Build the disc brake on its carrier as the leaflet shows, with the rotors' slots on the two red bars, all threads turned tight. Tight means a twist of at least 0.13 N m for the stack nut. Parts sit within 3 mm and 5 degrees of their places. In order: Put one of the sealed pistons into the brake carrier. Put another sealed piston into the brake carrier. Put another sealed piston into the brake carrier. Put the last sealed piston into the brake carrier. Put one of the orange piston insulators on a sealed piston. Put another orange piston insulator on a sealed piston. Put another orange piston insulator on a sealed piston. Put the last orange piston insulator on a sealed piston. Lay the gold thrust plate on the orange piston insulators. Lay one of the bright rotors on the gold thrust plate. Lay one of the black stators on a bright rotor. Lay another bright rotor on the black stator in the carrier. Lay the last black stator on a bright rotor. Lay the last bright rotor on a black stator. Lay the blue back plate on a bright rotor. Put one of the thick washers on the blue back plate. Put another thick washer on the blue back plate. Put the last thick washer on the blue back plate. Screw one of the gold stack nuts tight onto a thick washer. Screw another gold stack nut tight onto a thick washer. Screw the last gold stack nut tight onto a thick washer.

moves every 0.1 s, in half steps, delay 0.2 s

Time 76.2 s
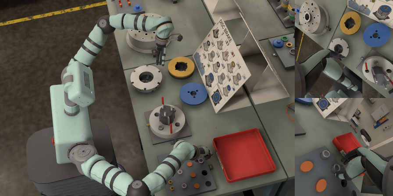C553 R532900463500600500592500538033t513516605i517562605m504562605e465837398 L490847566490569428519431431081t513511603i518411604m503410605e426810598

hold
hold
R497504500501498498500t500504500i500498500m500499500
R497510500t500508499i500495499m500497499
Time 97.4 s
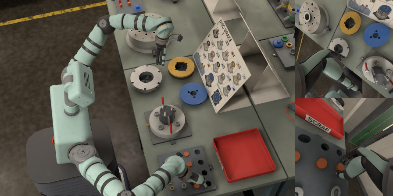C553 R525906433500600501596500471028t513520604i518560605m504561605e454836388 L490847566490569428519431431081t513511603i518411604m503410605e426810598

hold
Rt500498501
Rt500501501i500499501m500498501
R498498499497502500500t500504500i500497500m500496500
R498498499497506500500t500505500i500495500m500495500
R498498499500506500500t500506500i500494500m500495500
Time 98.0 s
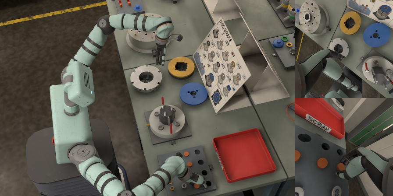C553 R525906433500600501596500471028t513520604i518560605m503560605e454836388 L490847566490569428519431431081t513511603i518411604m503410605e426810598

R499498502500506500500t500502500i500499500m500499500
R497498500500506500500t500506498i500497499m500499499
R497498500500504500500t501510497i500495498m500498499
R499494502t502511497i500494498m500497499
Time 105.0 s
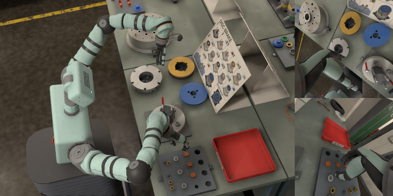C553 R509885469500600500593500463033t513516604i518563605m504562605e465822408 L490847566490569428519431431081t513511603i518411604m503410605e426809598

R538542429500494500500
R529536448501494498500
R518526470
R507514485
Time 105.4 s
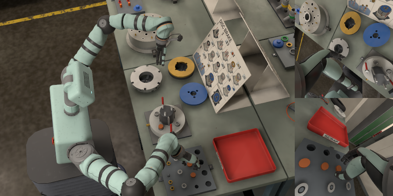C553 R519896451499600500595501469033t513516604i518563605m504562605e460830396 L490847566490569428519431431081t513511603i518411604m503410605e426809598

R501506496
hold
hold
hold
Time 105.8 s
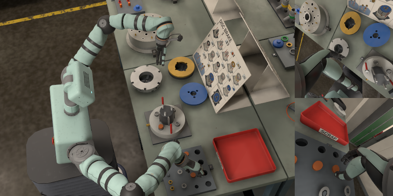C553 R522901446500600500596500471033t513516604i518563605m504562605e459833394 L490847566490569428519431431081t513511603i518411604m503410605e426809598

R497496500
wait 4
R497496503
hold
hold
hold
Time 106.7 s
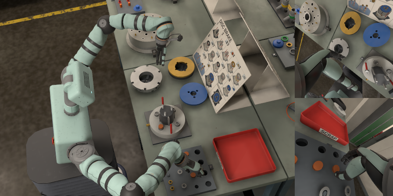C553 R522901447500600500596500470033t513516604i518563605m504562605e459833394 L490847566490569428519431431081t513511603i518411604m503410605e426809598

R497504500t500501500
R496510502t500505500i499497500m500499500
R496518502t500502500i500499500
R499522502t500502500i500499500
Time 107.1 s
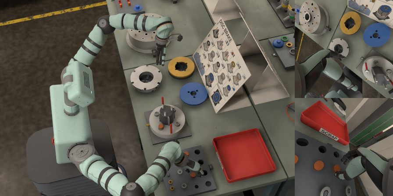C553 R522902447500600500595500470033t513517604i518563605m504562605e459833394 L490847566490569428519431431081t513511603i518411604m503410605e426809598

R499516502t500505499i500497500m500498500
R497510500t500501500i500500501m500501500
Rt500504499i500497500m500499500
Rt500497500i500501500
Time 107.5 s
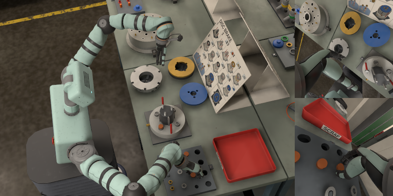C553 R522906447500600500596500470026t513521604i518560605m504561605e461835395 L490847566490569428519431431081t513511603i518411604m503410605e426809598

Rt500497501
hold
Rt500501500i500498500m500498500
R498498499500502500500t500504500i500496500m500496500
R497498497500504500500
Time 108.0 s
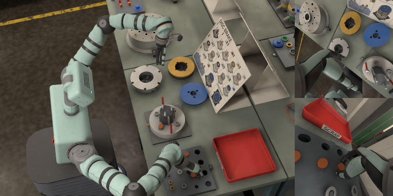C553 R522906447500600500596500470027t513521604i518560605m504560605e461835395 L490847566490569428519431431081t513511603i518411604m503410605e426809598

R498498499500506500500i500496500m500496500
R498498499498506499500t500499500i500500501m500501500
R497498500498504499500t500504499i500498500m499500500
R497498500500504500500t501508498i500496499m500499500
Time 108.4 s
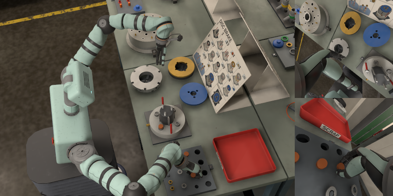C553 R522906447500600500594500467020t513523604i518556605m504556605e461835395 L490847566490569428519431431081t513511603i518411604m503410605e426809598

R497494500t501511497i500493498m500496499
R497486500500502500500
R499474502t500505499i499496499m500497499
R496466505
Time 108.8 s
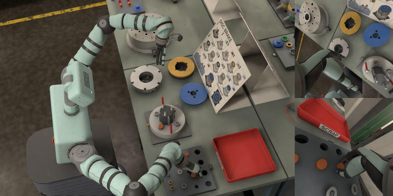C553 R522906447500600500594500465018t513525604i518555605m504556605e462835396 L490847566490569428519431431081t513511603i518411604m503410605e426809598

R494456516
R491448532500502500500t500506499i500496499m500498500
R485444553499504502500
R482444572499506502500
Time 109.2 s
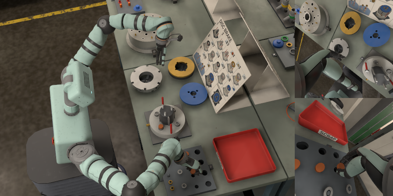C553 R521898449500600500593500464018t513524604i517555605m503556605e461832396 L490847566490569428519431430081t513511603i518411604m503410605e426809598

R478442589500506500500
R475440602500506500500
R472440605500506500500
R472440605500506500500t501507498i500495499m500497499
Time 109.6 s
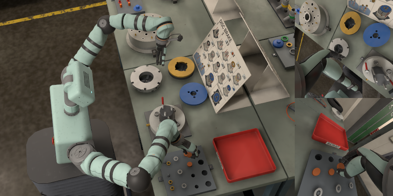C553 R518886466500600500592500460018t513525604i518555605m503556605e466826406 L490847566490569428519431430081t513511603i518411604m503410605e426809598

R473446607500508500500t501509497i500494498
R473452607501508498500
R472462608501506498500t501510497i499493498m500496498
R472472611500506500500t501509498
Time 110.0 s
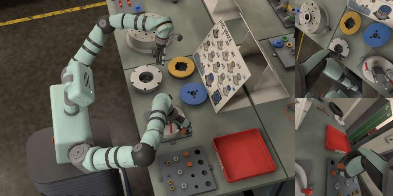C553 R512874490500600499589500455017t513525604i518555605m503556605e471818427 L490847566490569428519431431081t513511603i518411604m503410605e426809598

R472484614500506500500
R471496613501506498500
R474512600501506498500
R479530582501506498500
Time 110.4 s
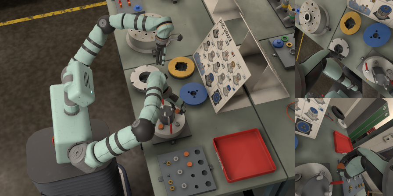C553 R507870515500600499587500451017t513525604i517554605m503555605e470814452 L490847566490569428519431431081t513511603i518411604m503410605e426809598

R484554558
R490570536503502500500
R495574515
R497570503501500498500e521552510
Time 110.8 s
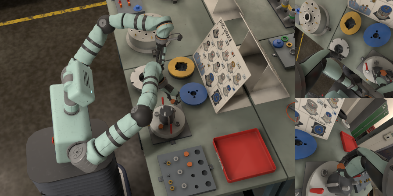C553 R502879532500600499585500447017t513525604i517554605m503555605e468819471 L490847566490569428519431431081t513510603i518411604m503410605e426809598

R498550499t500509498i500495499
R500528497t500507498i500496499m501498499
R498512496
hold
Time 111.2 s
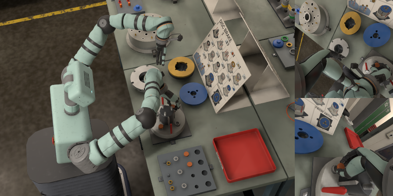C553 R502892534500600499585500447017t513525604i517555605m503555605e472829475 L490847566490569428519431431081t513510603i518411604m503410605e426809598

hold
hold
hold
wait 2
R498496496
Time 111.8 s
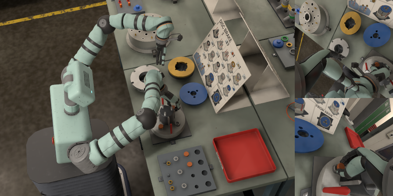C553 R502894534500600500585500447018t512525604i518555605m504556605e472830475 L490847566490569428519431431081t513510603i518411604m503410605e426809598

R500496494
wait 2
R497498497
hold
R498500499
R498504499
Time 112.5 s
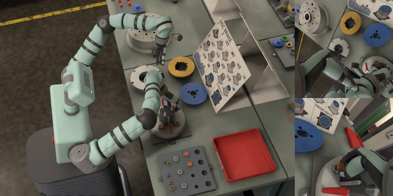C553 R502894533500600500585500447018t512525604i518555605m504556605e472830474 L490847566490569428519431431081t513510603i518411604m503410605e426809598

R498510499
R498512499
R498508499
R498504499t502507498i500496499
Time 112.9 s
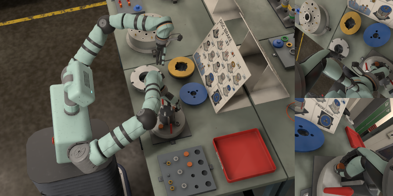C553 R503896534500600500585500447018t512525604i518555605m504556605e472831475 L490847566490569428519431431081t513510603i518411604m503410605e426809598

hold
R497500497
hold
hold
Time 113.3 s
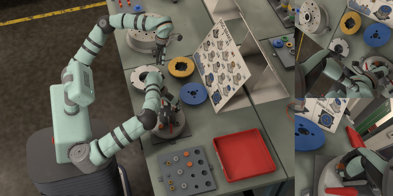C553 R503897534500600500585499447018t513525604i518555605m504555604e473832475 L490847566490569428519431431081t513510603i518411604m503410605e426809598

Rt500509498i500495499m500497500
Rt501510498i500494499
Rm500496499
Ri499494498
Rt500508498i499495499m500497499
R500500497500498500500t500503499i500499500m500499500
R500500497500496500500t500499500i500501500m500501500
R497500497500494500500t500499500i500501500m500502500
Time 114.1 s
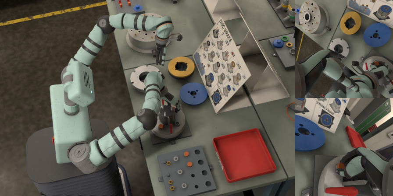C553 R503897534500600500585499447017t513525604i518555605m504555605e473832475 L490847566490569428519431431081t513510603i518411604m503410605e426809598

R497496497500494500500t500498500i500502500m500502500
R500484497t500498500i500503500m500503500
R500468497t500494500i500506500m500506500
R497446497t500494500m500505500
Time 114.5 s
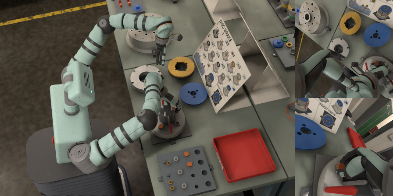C553 R502897534500600499587499451022t513523604i518557606m503557605e473832474 L490847566490569428519431431081t513510603i518411604m503410605e426810598

R498426496
R501414487500496500500
R504410474500492500500
R508426451500484500500e503464439
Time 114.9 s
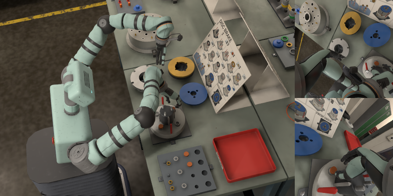C553 R503884534500600500587499451033t513517604i518562606m503563605e471825473 L490847566490569428519431431081t513510603i518411604m503410605e426809598

R514446430500476500500
R520468406499468502500
R524486391499462502500
R522504386500460500500
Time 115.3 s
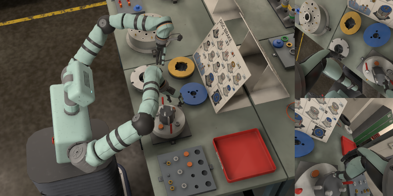C553 R505870522501600500594499465033t513517604i518562606m503563605e470816459 L490847566490569428519431431081t513510603i518411604m503410605e426810598

R522516386500460500500
R522530392499462502500
R521544396499464502500
R521556399499466502500
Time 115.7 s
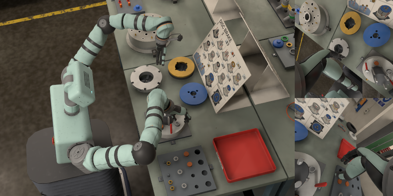C553 R511872497501600500600499495033t513517604i518562606m503563605e471817429 L490847566490569428519431431081t513510603i518411604m503410605e426810598

R520564404500466503500
R518568409502468501500
R517568417500472500500
R514558432500476500500
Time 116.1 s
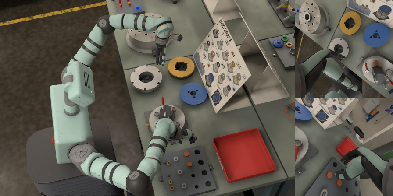C553 R515886475500600500598500522033t513517604i518562606m503563605e465828404 L490847566490569428519431431081t513510603i518411604m503410605e426810598

R509548450500482500500
R505534470500490500500
R502520486500494500500
R500508494
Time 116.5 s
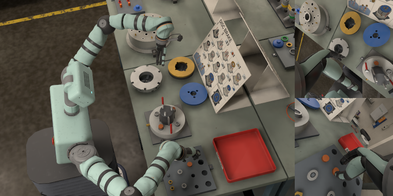C553 R518899461500600500593500537033t513517604i518562606m503563605e458836392 L490847566490569428519431431081t513510603i518411604m503410605e426810598

hold
hold
hold
hold
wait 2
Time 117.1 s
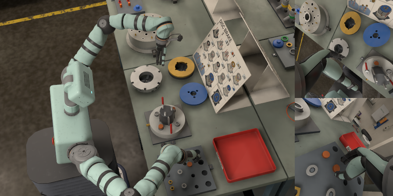C553 R519901460500600500592500539033t513517604i518562606m503563605e457837390 L490847566490569428519431431081t513510603i518411604m503410605e426810598

R497496503
hold
R497496503
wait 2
R497504500t500502500i500498500m500498500
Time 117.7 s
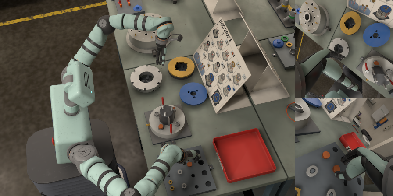C553 R519901461500600500592500539033t513517604i518562606m503563605e458837391 L490847566490569428519431431081t513510603i518411604m503410605e426810598

R497512500t500503500i500497500m500499500
R498518499t500508499i500494499m500498500
R498520499t500501500i500498500m500500501
R497516500i500501500m500499500
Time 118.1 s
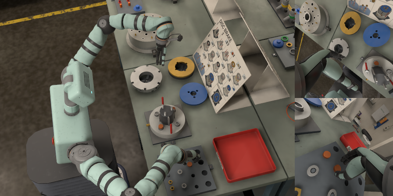C553 R519902461500600500592500539030t513518604i518561606m503562605e458838391 L490847566490569428519431431081t513510603i518411604m503410605e426810598

R497510500m500499500
hold
Rt500499500
hold
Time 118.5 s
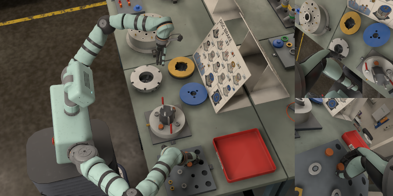C553 R519906460500600500592500539027t513520604i518559605m503561605e459839391 L490847566490569428519431431081t513510603i518411604m503410605e426810598

Rt499498500
Rt499501500i500498500m500497500
R497498500500498500500t500504500i500496500m500495500
R497498500500496500500i500495500
R497498500500494500500t500504500i500495500m500495500
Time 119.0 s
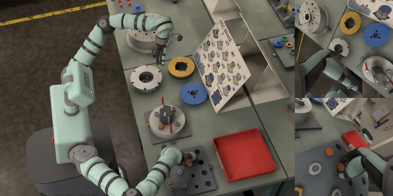C553 R519906460500600500592500539027t513519604i518559605m504559605e459839391 L490847566490569428519431431081t513510603i518411604m503410605e426810598

R497498500500494500500t500504500
R497498500499496502500t500502500m500499500
R497498500500496500500t500506498i500496498m500499499
R499494502500496500500t501510497i499494498m500498499
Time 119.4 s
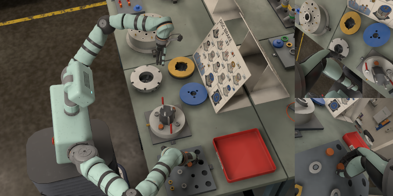C553 R519906460500600500590500543019t513523605i518555606m503554605e458839391 L490847566490569428519431431081t513510603i518411604m503410605e426810598

R499488502
R497478500i499493499m500496499
R496468502t500509498i500493498
R492456509498498499500
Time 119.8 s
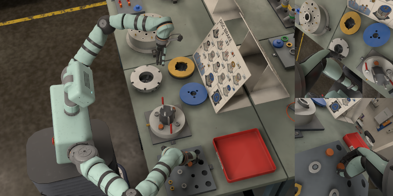C553 R519905461500600500589500545017t513524604i517555605m503554605e458839391 L490847566490569428519431431081t513510603i518411604m503410605e426810598

R487448521498496499500
R478442537500492500500
R471438552500488500500
R462434565500484500500
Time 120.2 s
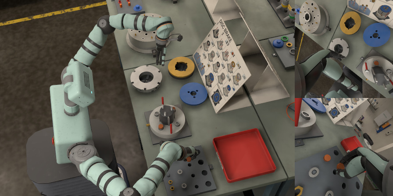C553 R517895464500600500588500547017t513524604i518554605m503554605e457836391 L490847566490569428519431431081t513510603i518411604m503410605e426810598

R454430577502482501500
R452432583500482500500e523466544
R451436584500482500500
R449444586500480500500
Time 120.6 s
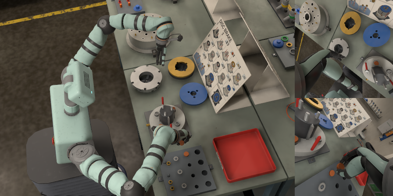C553 R509881479500600500582500557017t513524604i518554605m503554605e460831396 L490847566490569428519431431081t513510603i518411604m503410605e426810598

R449456589502478501500
R448470593502478501500
R446482596500478500500
R442492598500478500500
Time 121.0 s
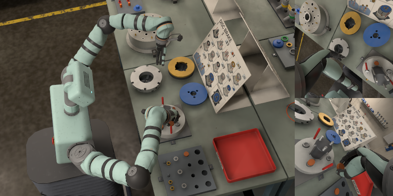C553 R498870499500600500572500569017t513524604i518554605m503554605e465824407 L490847566490569428519431431081t513510603i518411604m503410605e426810598

R444502595502478501500
R450518581502480501500
R462536565503484500500e520512565
R473556546503488500500
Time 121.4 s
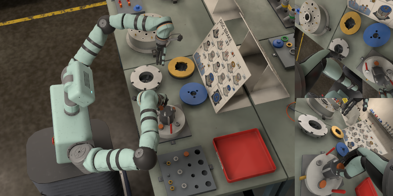C553 R486870520500600499560501580017t513524604i518554605m503554605e472821425 L490847566490569428519431431081t513510603i518411604m503410605e426810598

R482570527503492500500
R491572511
R497564500
R498546496500500500500
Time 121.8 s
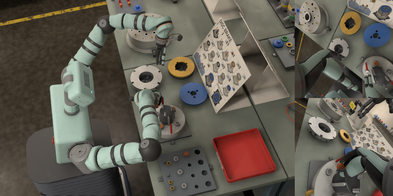C553 R481884529500600500553500585017t513524604i518554605m503554605e476825436 L490847566490569428519431431081t513510603i518411604m503410605e426810598

R497526497
R497512497
hold
hold
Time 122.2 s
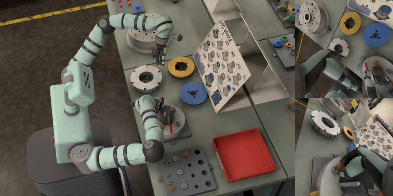C553 R481893529500600500553500585017t513524604i518554605m503554605e479831438 L490847566490569428519431431081t513510603i518411604m503410605e426810598

R498496499
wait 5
R498498496
hold
hold
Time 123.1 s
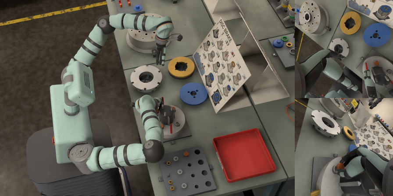C553 R481893529500600500553500585017t513524604i518554605m503554605e479831438 L490847566490569428519431431081t513510603i518411604m503410605e426810598

hold
R497500500
R497506500
R500510500
R498512499
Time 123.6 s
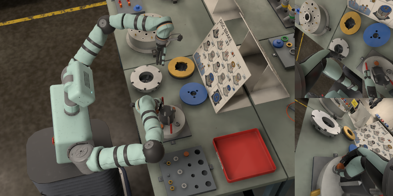C553 R481894529500600500553500585017t513524604i518554605m503554605e479832437 L490847566490569428519431431081t513510603i518411604m503410605e426810598

R498510499
R498506499
hold
Ri500495499
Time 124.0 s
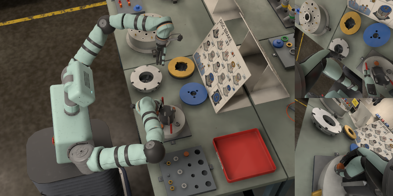C553 R481897529500600500553500585017t513524604i518554605m503554605e480833438 L490847566490569428519431431081t513510603i518411604m503410605e426810598

hold
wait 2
R498500499500502500500t500505499i499497499m500498499
R498500499500506500500t500499500i499500500m500499500
R498500499500506500500i500501500m500501500
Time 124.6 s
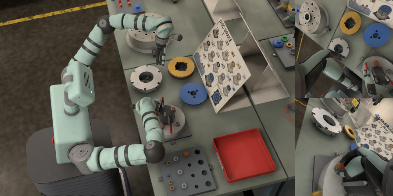C553 R481897529500600500553500585017t513524604i518554605m503554605e480833438 L490847566490569428519431431081t513510603i518411604m503410605e426810598

R497498497500504500500t500499500i501502500m500502500
R497488497t500498500i501503500m500503500
R498472499t500497500i500503500m500503500
R498450499t500494500i500506500m500507500
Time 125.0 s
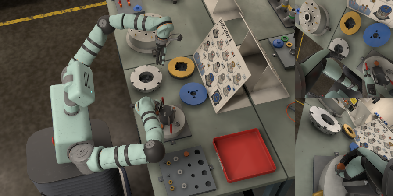C553 R481897529500600500556500583020t513522604i518555605m503555605e480833438 L490847566490569428519431431081t513510603i518411604m503410605e426810598

R497432497500502500500
R501416493500504500500t500497500
R509412484500504500500i499502500
R519424466500508500500
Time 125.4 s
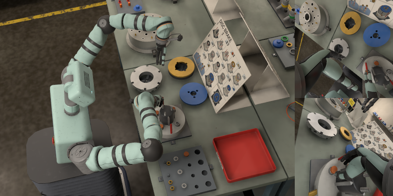C553 R481885529500600500557500582032t512517604i518561605m503562605e478828437 L490847566490569428519431431081t513510603i518411604m503410605e426810598

R529440448500514500500
R543462429500522500500
R552482416500526500500
R554496407498528499500
